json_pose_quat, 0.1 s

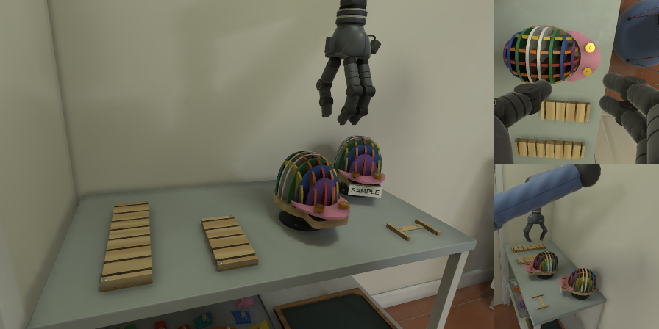R 559 -215 1123, 0 0 -100, -87 49 0, 59, tips 0 -42 176, 15 41 178, -15 40 178. Camera 266 432 1216, 62 -72 -32, -75 -66 5
{"arm": {"position": [0.559, -0.215, 1.123], "rotation": [0.000, 0.506, -0.862, 0.002], "gripper": 0.059, "thumb": [0.000, -0.042, 0.176], "index": [0.015, 0.041, 0.178], "middle": [-0.015, 0.040, 0.178]}}

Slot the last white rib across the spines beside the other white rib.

{"done": true}
